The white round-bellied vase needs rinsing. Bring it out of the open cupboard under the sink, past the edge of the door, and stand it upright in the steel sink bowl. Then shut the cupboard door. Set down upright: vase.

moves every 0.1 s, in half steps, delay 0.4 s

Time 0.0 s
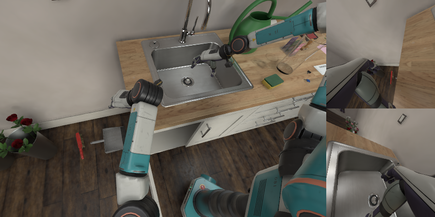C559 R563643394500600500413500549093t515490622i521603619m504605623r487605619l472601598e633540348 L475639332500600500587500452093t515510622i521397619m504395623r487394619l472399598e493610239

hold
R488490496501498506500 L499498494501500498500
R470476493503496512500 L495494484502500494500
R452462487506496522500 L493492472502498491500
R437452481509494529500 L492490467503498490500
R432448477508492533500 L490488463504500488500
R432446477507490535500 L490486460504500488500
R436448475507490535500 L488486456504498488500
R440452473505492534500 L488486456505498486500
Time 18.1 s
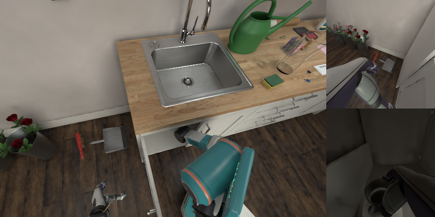C559 R522789434498573568600500503064t515505623i520585623m504582623r488583620l472579607e553747342 L460699260547580537585471455093t515510622i521397619m504395623r487394619l472398598e480705169

R516486420503464500500e594548450
R517486426502464501500e605536473 L500498500
R517488430500464500500i501478500m500482496e609526493
R515492432500464500500e604516497 L501498498
R515494432500464500500e592510486
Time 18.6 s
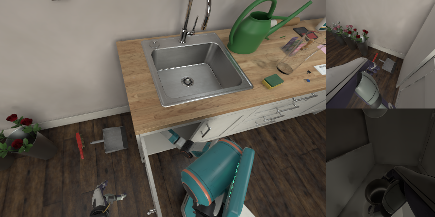C559 R522786409480573565596500530064t515505623i520586623m504582623r488583620l472579607e572764321 L460699259547580537585471455093t515510622i521397619m504395623r487394619l472398598e480704169

R514492433500464500500
R515492436500464500500
R515494436500464500500
R515494436500464500500
R513494438500464500500t502546486i501474499e579486494
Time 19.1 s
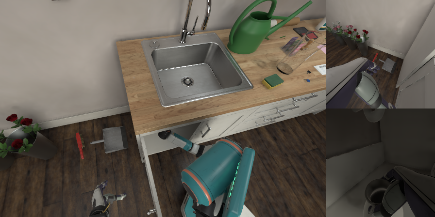C559 R526785389459573555580500560065t515505623i520589623m504582623r487583620l472579607e598769316 L460698260547580537585471455093t515510622i521397619m504395623r487394619l472398598e480704169

R513494438499464502500e579482501
R513496438499466502500e576478501
R513496438500466500500
R512496439500464500500i500478500
R512498439500464500500
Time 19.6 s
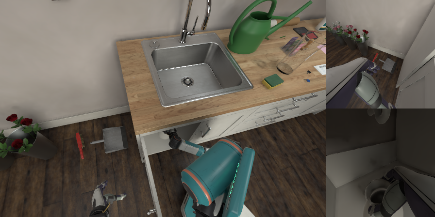C559 R529785369442573535552500585064t514505623i521586623m504582623r488583620l472579607e620766313 L460699259547580537585471455093t515510622i521397619m504395623r487394619l472398598e480704169

R512498439500464500500e561464518
R512496439500464500500t504546486i500474499r500493500e557462524
R512496439500464500500e551462525
R512498439500464500500e545462526
R511496441499466502500e541462528
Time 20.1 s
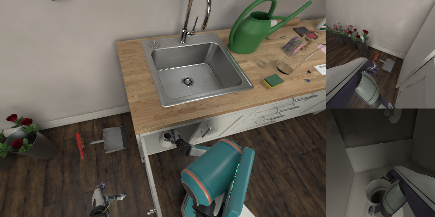C559 R531785353434573516524500597065t514505623i521588623m504582623r488583620l472579607e639758315 L460699259547580537585471455093t515510622i521397619m504395623r487394619l472398598e480704169

R512496439499464502500i500478500e535460530
R512496439500464500500e530462534
R509498440500464500500e522466534
R511498441500464500500t505546486i500474499e515468533
R511496441500464500500e513470537
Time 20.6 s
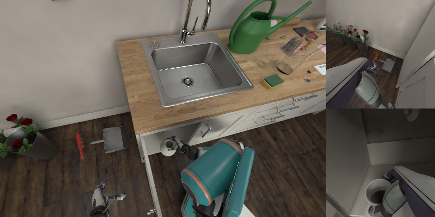C559 R534785336432573493490500599064t514506623i521587623m504582623r488584620l472579607e651748322 L460698259547580537585471455093t515510622i521397619m504395623r487394619l472398598e480704169

R511498441498464499500e507474538
R509498440498464499500e502478538
R511498438500464500500e494480538
R509496440500466500500e492484538
R508496442500466500500e489488539
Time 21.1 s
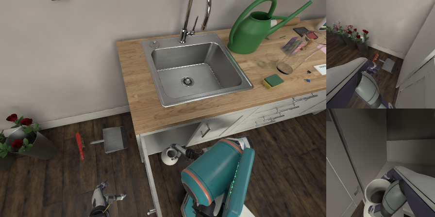C559 R537786318439573471457500590064t515505623i521586623m504582623r488583620l472579607e656740331 L460699259547580537585471455093t515510622i521397619m504395623r487394619l472398598e480705169

R509498444500466500500e483492537
R508498452500470500500e484494533
R506496465498478499500e485496524
R504496478498486499500e488498516
R503496482499490502500e491498513
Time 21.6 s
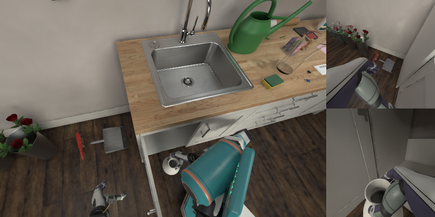C559 R540787299453574451428500569064t515505623i521586623m504582623r488583620l472579607e653736340 L460699259547580537585471455093t515510622i521397619m504395623r487394619l472398598e480704169

R503496490500494500500
R502494497500496500500
hold
hold
R500496500
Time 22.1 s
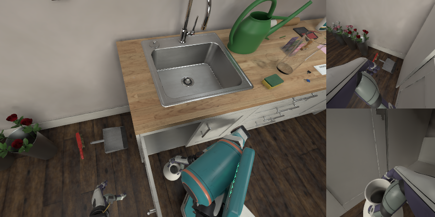C559 R541787294459573446421500561064t515505623i521586623m504582623r488583620l472579607e651736344 L460698259547580537585471455093t515510622i521397619m504395623r487394619l472398598e480704169

hold
R500494500
R502488501e504496488 L503492500
R502482501e513490482 L503484500e503484500
R500476500e511486481 L501476498500500503500e504476498
R500470500e510480483 L501472498e506472499
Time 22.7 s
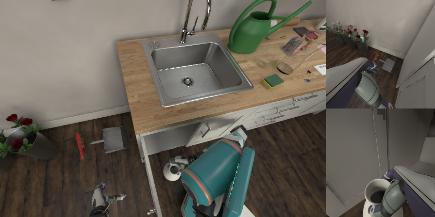C559 R541787294459573446420500560064t515505623i521586623m504582623r488583620l472579607e650736345 L460698259547580537585471455093t515510622i521397619m504395623r487394619l472398598e480704169

R502462501502500501500e511474485 L503466500e506468502
R502458501e509470487 L503460500e506462502
R502454501e509468487 L501456498e506460505
R500446500e508466489 L501448498e505456506
R500444500e507464490 L500446500e505454506
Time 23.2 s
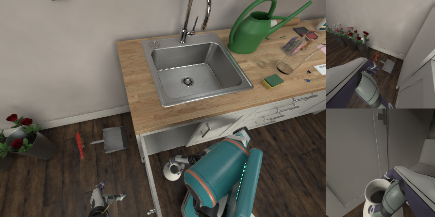C559 R541779294458573446420499560064t515505623i521586623m504582623r488583620l472579607e654732340 L460691259546581537585472455093t515510622i521397619m504395623r487394619l472398598e481698169

R502448501e507464490 L500452500e508454503
R502456501e506464492 L503460500e510458500
R502456501e505464494 L503458500e509458502
R500454500e505464494 L501456498e509458502
R500450500e505464494 L501454498e508456503
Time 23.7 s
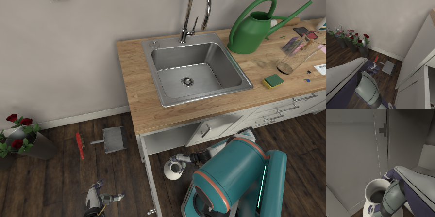C559 R540767294459573446420499560064t515505623i521586623m504582623r488583620l472579607e656723336 L460678259546581537585472455093t515510622i521397619m504395623r487394619l472398598e483685171

R502450501e505464494 L500454500e508456503
R503454500e505464496 L500458500e509458502
R503456500e504464495 L500458500e509458502
R500456500e504464495 L501458498e509458502
R502454501e504462495 L503456500e509458502
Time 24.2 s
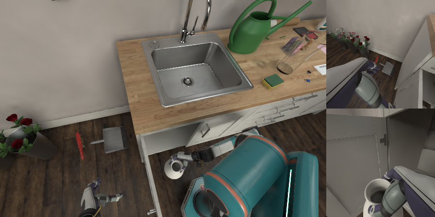C559 R540754294458573446420499560064t515505623i521586623m504582623r488583620l472579607e657713334 L460665259546581537585472455093t515510622i521397619m504395623r487394619l472398598e485673171

R502454501e504462495 L502458501e509458502
R500452500e504462495 L500458500e509456502
R500450500e504462495 L500454500e509456502
R502452501e504462495 L501456498e509456502
R502454501e504462495 L501456498e507458500
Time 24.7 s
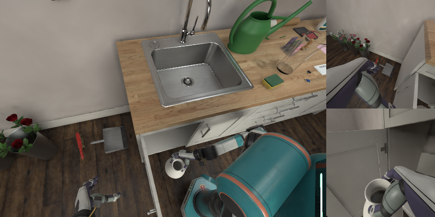C559 R541744294459573446420499560064t515505623i521586623m504582623r488583620l472579607e658703332 L460655259546581537585472455093t515510622i521397619m504395623r487394619l472398598e487661172

R502454501e502462497 L500458500e506458502
R502456501e502462497 L502460501e507458500
R502454501t503545486i501477500e504462495 L502458501e506458502
R501454498e504462495 L501458498e506458502
R501454498e504462495 L501456498e506458502
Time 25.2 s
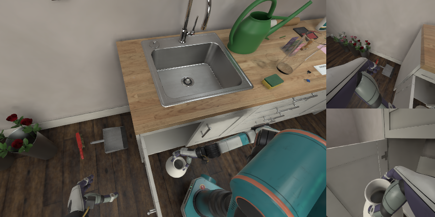C559 R541730294459573446420499560064t515505623i521586623m504582623r488583620l472579607e659693330 L460642259546581537585472455093t515510622i521397619m504395623r487394619l472398598e489649173

R503456500e504462495 L500458500e506458502
R502454501e504462495 L500458500e506458502
R502454501e502462494 L501458498e506460502
R500454500e501462496 L501458498e506458502
R500456500e501462496 L500458500e506458502
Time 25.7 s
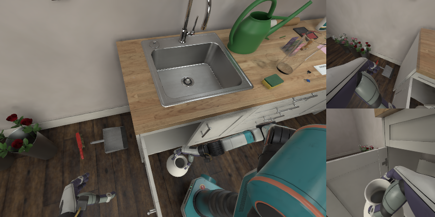C559 R541719294459573446420499560065t515505623i521589623m504582623r488583620l472579607e659683329 L460631259546581537585472455093t515510622i521397619m504395623r487394619l472398598e491637173

R502456501e502462494 L500460500e506458502
R503454500e504462495 L500458500e505458504
R503456500e502464494 L501460498e505460504
R500456500e502464494 L501460498e505460504
R500454500e502464494 L502458501e505458504
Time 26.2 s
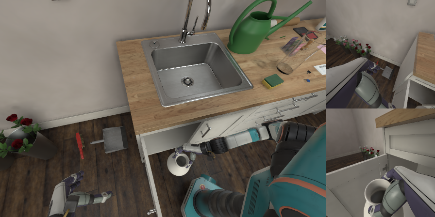C559 R541709294459573446420499560065t515505623i521589623m504582623r488583620l472579607e660673327 L460620259546581537585472455093t515510622i521397619m504395623r487394619l472398598e492626174

R502456501e502464494 L502460501e505460504
R502460501e503464492 L500462500e505462504
R502458501e503464492 L501462498e505460504
R503456500e502464491 L501462498e503462502
R503462500498500499500e503466490 L501466498500500500500e503464502
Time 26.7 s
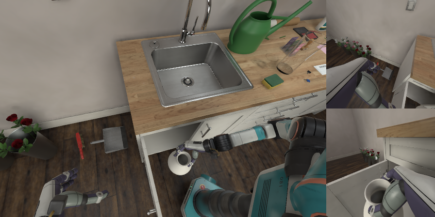C559 R541698294458573446420499560065t515505623i521589623m504582623r488583620l472579607e661663325 L460609260546581537585472455093t515510622i521397619m504395623r487394619l472398598e494615175

R500470500e501466488 L500472500e504468501
R500476500e503476490 L500480500e504476501
R502482501e503488490 L500486500e500486503
R502488501e503498490
Rt505545486i500474500m500482497e502500494
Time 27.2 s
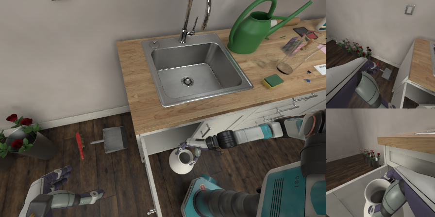C559 R541689294459573445420500560065t515505623i521589623m504582623r488583620l472579607e661653322 L460600259546581536585472455093t515510622i521397619m504395623r487394619l472398598e495605175

hold
hold
R497468500500494500500
R493438500500486500500
R486412502500478500500
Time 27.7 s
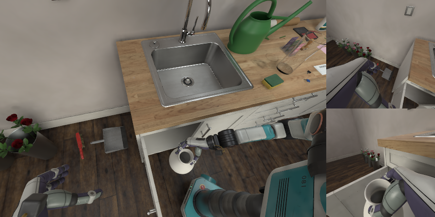C559 R541687294459573446420500560065t515505623i521588623m504582624r488583620l472579607e662652319 L460599260546581537585472455093t515510622i521397619m504395623r487394619l472398598e495603176

R483398503501474498500e447462600
R484388505501472498500e441454601
R485388507500472500500e439452589
R487388511500474500500e439450579
R487388515500476500500e442450569
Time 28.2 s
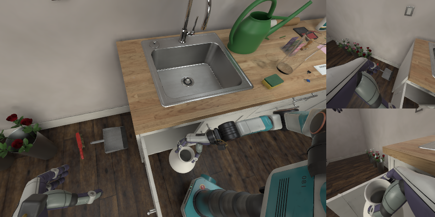C559 R538670294468573440412500548065t516505624i521588623m503582624r488583620l472579607e654647335 L460599260546581537585472455093t515510622i521397619m504395623r487394619l472398598e495603176

R486386519500480500500e443448560
R486388522499482502500e447448553
R489390529499484502500
R491392536500488500500
R495396544
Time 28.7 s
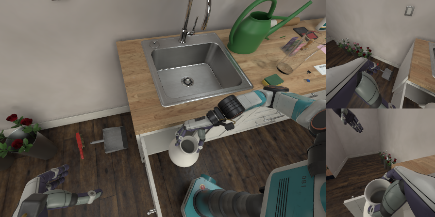C559 R535641297483574435404501526065t516505624i521588623m503582624r488583620l472579607e637634355 L460599260546581537585472455093t515510622i521397619m504395623r487394619l472398598e495603176

R497402555
R500410564500506500500
R506418574500514500500 L504496498
R509432586499520502500
R508446595500524500500
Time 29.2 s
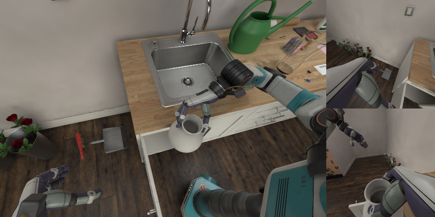C559 R532613307488574433402500518065t516505624i521588623m503582624r488583620l472579607e628620365 L459599260546581537585472455093t515510622i521397619m504395623r487394619l472398598e495603176

R511460600500528500500
R514470602500530500500
R518480605500530500500t502545486i500474499e554470497
R518488605500532500500e552474493
R520498604501532498500 L503498500
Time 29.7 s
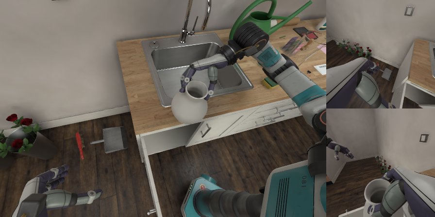C559 R534596335473573437408500539065t516505624i521588623m503582624r488583620l472579607e637607369 L460599260546581537585472455093t515510622i521397619m504395623r487394619l472398598e495603176

R520504604503530500500
R519518603502530501500
R517530599500528500500
R515544591501526498500
R514554585503524500500
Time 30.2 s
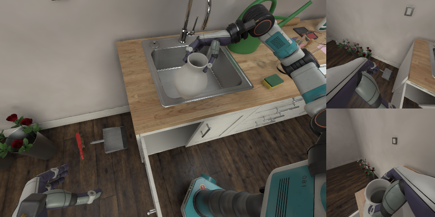C559 R538596364456573448423500564064t515505623i521587623m503582624r488583620l472579607e650601367 L460599260546581537585472455093t515510622i521397619m504395623r487394619l472398598e495603176

R513570574500522500500
R511580563500518500500
R509590549501514498500
R507596538503510500500
R505600524500508500500
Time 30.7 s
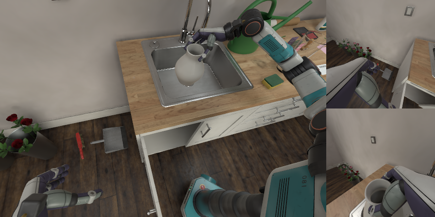C559 R542612388446573459440501580064t514505623i521587623m503582624r488583620l472579607e654610363 L460599260546581537585472455093t515510622i521397619m504395623r487394619l472398598e495603176

R504598515500506500500
R504590508
R503578502
R502556501t505545486m500482496
R501540498
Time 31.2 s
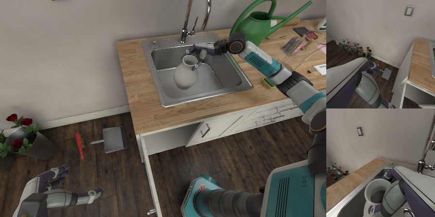C559 R543637397443573463446500584064t514505623i521587623m503582624r488583620l472579607e654624356 L460599260546581537585472455093t515510622i521397619m504395623r487394619l472398598e495603176

R501526498
R501520498
R502512501
R501508498
R501508498
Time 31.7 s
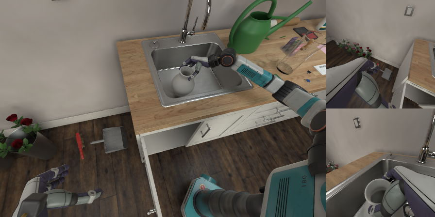C559 R543655397443573463446500584064t515505623i521587623m503582624r488583620l472579607e654631352 L460599260546581537585472455093t515510622i521397619m504395623r487394619l472398598e495603176

R503508500
R503502500500502500500
L501498498
R501500498 L499500502
hold
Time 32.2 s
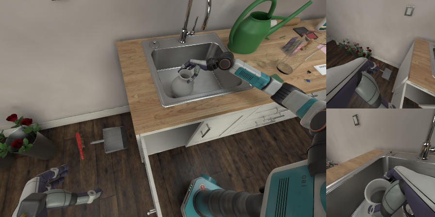C559 R543658397442573464446500584064t516506623i521587623m503582624r488583620l472579607e653632351 L460599259546581537585472455093t515510622i521397619m504395623r487394619l472398598e496603175

R501502498t501536492i500482500m501486497r500495500 L502502501
R501498498t500512499i500494500m500495499r500498500 L504520501498506499500
R500496497t500499500i500501500m499500500r500501500 L507542500497514498500
R500494497m499500500l500501500 L510562500494518498500
R500494497m500501500r500501500l500502500 L512572497493520500500
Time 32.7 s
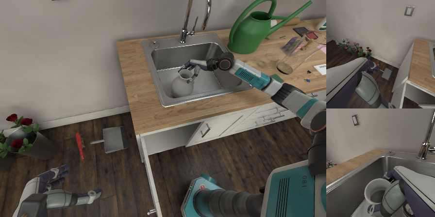C559 R543658397442573464447500585064t516506624i521587623m503582624r488583620l472579607e653632350 L460599260546581537585472455093t515510622i521397619m504395623r487394619l472398598e496603176

Rt501500500i501500500r500501500 L516578499493524500500
R498498499t501499500i500502500m500503500r500503500l500503499 L514580501494524501500
Rt501497499i500505499m500507499r500507500l501506498 L516582502494524501500
Rt500496499i500508498m501510499r500510500l501509497 L517580500494524501500
Rt499495499i500510497m501511499r500510500l501509497 L518580499494522501500
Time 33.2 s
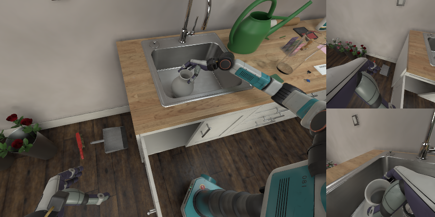C559 R543657397442573464447500585070t516502623i521590623m503584624r488585620l472581607e653632350 L463616259553582523575468443093t515510622i521397619m504395623r487394619l472398598e498609175

Rt499494499i500512496m501510500r500510500l500511495 L518580499496522502500
Rt499492500i500506498m500510500r500510500l499512494 L520580500496524502500
Rt499493500i500501500m500508500 L522580501496524502500
Rr500504499l500504498 L522578501496522502500
R502494501l500500501 L521578498498522503500
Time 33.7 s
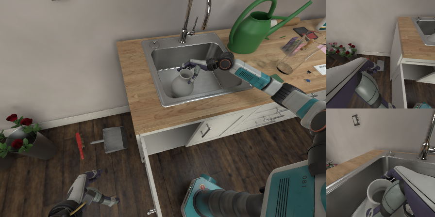C559 R543657397442573464447500585092t516495622i521605619m504599623r487599620l473595602e653632351 L468641259555583505559465427093t515510622i521397619m504395623r487394619l472398598e501618175

R509476504l500499501 L523578499498524503500
R517452507l500501500 L526578499499524502500
R522432507 L526578499500522503500
R523422499 L524580498499522504500
R523424475 L525578496499522504500
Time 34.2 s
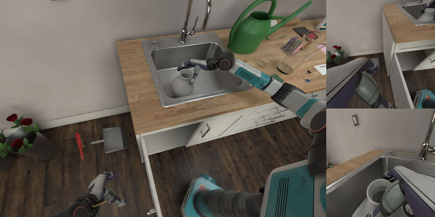C559 R544654398442573464447500585093t515490622i521604619m504605623r487605619l472600599e654631351 L475663259553584490542464417093t515510622i521397619m504395623r487394619l472398598e505625176

R524434451 L527576497500522503500
R523442435 L530576497502524504500
R522448427 L530576497502524504500
R522454429 L531574498502522504500
R519460437 L530570500502520504500
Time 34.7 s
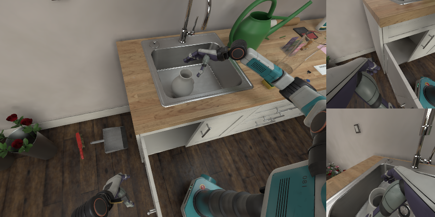C559 R550636393442573464447500585093t515490622i521604619m504605623r487605619l472601598e661625352 L480683258548585481526465410093t515510622i521397619m504395623r487394619l472398598e509633179

R513470452 L524558498502518504500
R508480469 L517544497502514501500
R505488484 L510524500502508501500
hold
hold
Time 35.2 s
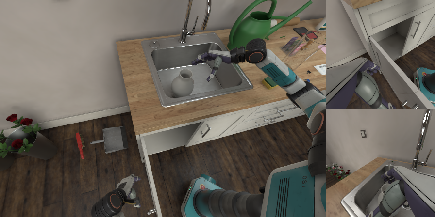C559 R555625376442573465447500585093t515490622i521604619m504605623r487605619l472601598e666626347 L488703257541587473508467406093t515510622i521397619m504395623r487394619l472398598e514639181

hold
hold
R500500500
R497500500
L501498498
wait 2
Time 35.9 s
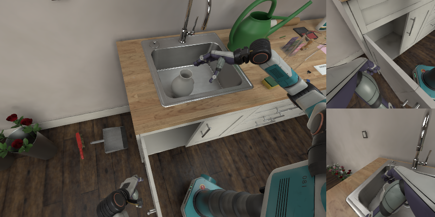C559 R555623374442573464447500585093t515490622i521604619m504605623r487605619l472601598e667626347 L489706257539588472505468405093t515510622i521397619m504395623r487394619l472398598e514640182

hold
L523502499507504500500
L546504499516510499500
L559508504518512499500
L568508513521512498500
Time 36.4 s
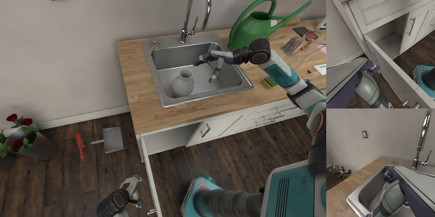C559 R555623374442573464447500585093t515490622i521604619m504605623r487605619l472601598e666626347 L490706256539588473505468405093t515510622i521397619m504395623r487394619l472398598e515640182

L582510523524512498500
L589512531525510496500e534522480
L586512541527506497500i502500500
L580512549526504499500i501500500
L575512557524502501500
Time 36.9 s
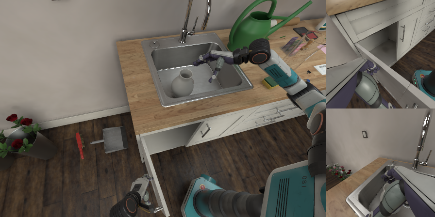C559 R555623374442573464447500585093t515490622i521604619m504605623r487605619l472601598e667626347 L508708261538592487494488401093t515510622i521397619m504395623r487394619l472398598e522644174

L569510565523500499500
L562510571522496501500i500499500
L556512576522494504500
L548512580524492505500
L540510584524490505500
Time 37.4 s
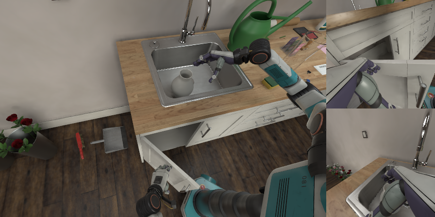C559 R555623374442573464447500585093t515490622i521604619m504605623r487605619l472601598e667626347 L529712277538592507492511401093t515510622i522397619m504395623r487394619l472398598e533652175

L533510586522488507500
L528512587521484508500
L520512584520482510500
L513510577519484511500
L505506561515486511500
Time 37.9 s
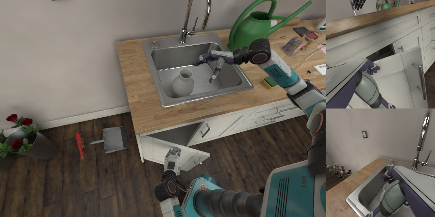C559 R555623374442573464447500585093t515490622i521604619m504605623r487605619l472601598e667626347 L540715301532590530500532405093t515510622i521396619m504396623r487395619l472398598e544661187

L501506546511488508500
L500504534508490506500
L500502527505492506500
L499502519504494505500
L499502514503496502500
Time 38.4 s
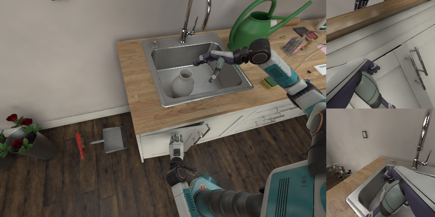C559 R555623374442573464447500585093t515490622i521604619m504605623r487605619l472601598e667626347 L542717318520587545508545411093t515510622i521396619m504395623r487395619l472398598e553665200

L498500509
hold
Lr499497499
L502500501500500500500
L499500502r500496499
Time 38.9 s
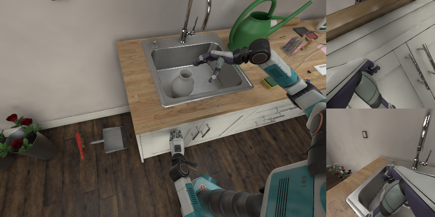C559 R555623374442573464447500585093t515490622i521604619m504605623r487605619l472601598e666626347 L542718323515586549511548413093t515510622i521396619m504395623r488397620l472398598e555666204

L497500500
Lr499495498
Lr499494498
L500498497r498495498
R503500500 L507494478
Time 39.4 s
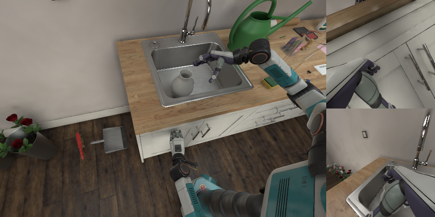C559 R555623374442573464447500585093t515490622i521604619m504605623r487605619l472601598e667626348 L542718323515586550511548413093t515510622i521396619m504395623r488397620l472398598e555666204

R503500500 L514488453r498495497
L520488433r500500499
L523486425r501502501
L523486425
L521486431r501502501
